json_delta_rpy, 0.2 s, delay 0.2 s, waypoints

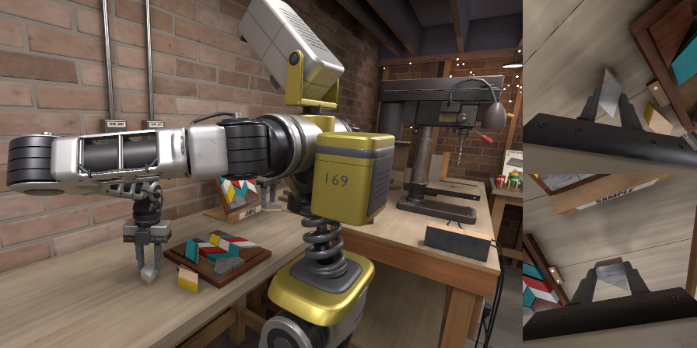R 365 -297 112, 0 0 -100, 1 -100 0, 49. L 390 202 36, 0 0 -100, -76 -65 0, 33. Base. Camera -254 552 439, 60 -77 -20, -78 -62 4

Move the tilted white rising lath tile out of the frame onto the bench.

{"right": {"position": {"x": -0.2, "y": -0.1, "z": -0.5}, "rotation": {"roll": 0.0, "pitch": 0.1, "yaw": 0.0}, "grip": 0.41}, "left": {"position": {"x": 0.2, "y": 0.0, "z": -0.2}, "rotation": {"roll": 0.0, "pitch": -0.1, "yaw": 0.0}, "grip": 0.43}, "base": {"forward": -0.5, "left": 0.0, "turn_left": 0.0}}
